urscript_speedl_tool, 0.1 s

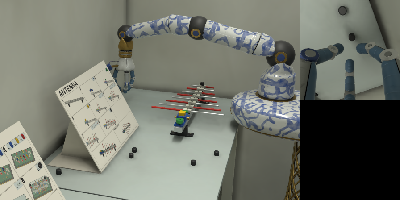R -104 628 1961, -3 100 2, -23 -2 97, 27, tips 0 -21 147, 19 11 146, -19 11 146. Base. Camera 713, 1 33 94, 100 -2 0

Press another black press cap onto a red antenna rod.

speedl(in_tool([0.000, 0.000, 0.000, 0.00, 0.00, 0.00]), a=5)
rq_move(206)
set_thumb([0.000, 0.000, 0.000])
set_index([0.000, 0.000, 0.000])
set_middle([0.000, 0.000, 0.000])
set_base([0.000, 0.000, 0.00])
